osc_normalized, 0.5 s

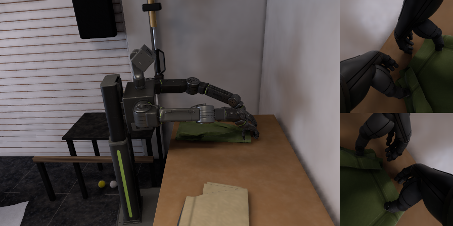R 683 -29 16, 1 0 -100, 98 19 1, 55, tips 12 5 104, 18 73 105, 3 73 105, -11 74 102, -23 74 92. L 701 56 31, 1 0 -100, -84 54 -1, 55, tips 13 -5 105, 18 -73 106, 3 -73 105, -11 -73 102, -23 -74 92. Base. Camera 197 -1401 888, 1 90 -43, 100 -5 -8

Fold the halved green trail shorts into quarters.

[0.000, 0.000, 0.000, 0.000, 0.000, 0.000, -0.31, 0.003, 0.002, 0.007, 0.000, 0.000, 0.000, 0.000, 0.000, 0.000, 0.000, 0.000, 0.000, 0.000, 0.000, 0.000, 0.000, -0.002, -0.037, 0.000, 0.000, 0.000, -0.37, 0.000, 0.000, 0.000, 0.000, 0.000, 0.000, 0.000, 0.000, 0.000, 0.000, 0.000, 0.000, 0.000, 0.000, 0.000, 0.000, 0.000, 0.000]
